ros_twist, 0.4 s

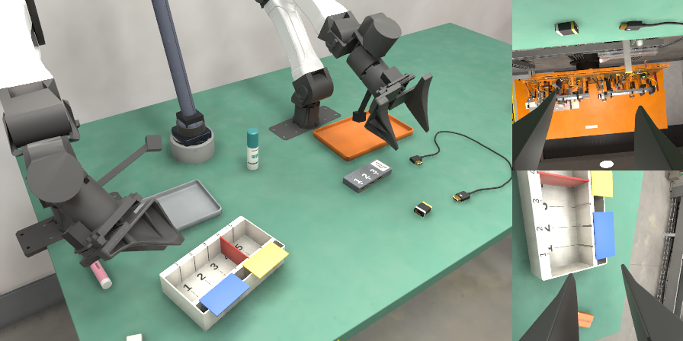R 324 -224 125, 56 38 -73, 70 26 67, 44. L 351 302 113, 90 -3 -44, 16 95 27, 75. Camera 746 -393 598, -62 48 -62, 61 79 1

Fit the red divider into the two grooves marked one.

right_twist: {linear: {x: 0.001, y: 0.055, z: -0.009}, angular: {x: -0.40, y: 0.05, z: 0.54}}
right_gripper: {position: 0.038}
left_twist: {linear: {x: 0.000, y: 0.000, z: 0.000}, angular: {x: 0.00, y: 0.00, z: 0.00}}
left_gripper: {position: 0.075}
